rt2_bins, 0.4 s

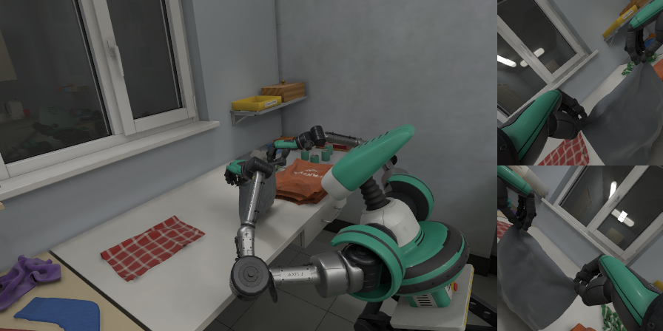R 634 -109 994, 47 20 -86, 80 33 51, 0, tips 17 48 121, 22 57 125, 5 55 125, -12 50 122, -28 53 109. L 636 109 996, 48 -19 -86, -79 33 -51, 0, tips 17 -46 122, 23 -58 126, 4 -51 124, -13 -50 121, -28 -52 109. Base. Camera -68 879 1442, 61 -72 -35, -78 -62 -9

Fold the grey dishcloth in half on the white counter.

0 100 129 109 124 136 133 255 128 128 128 128 128 128 128 128 128 128 128 128 128 128 128 101 129 109 133 136 123 255 128 128 128 128 128 128 128 128 128 128 128 128 128 128 128 128 128 128
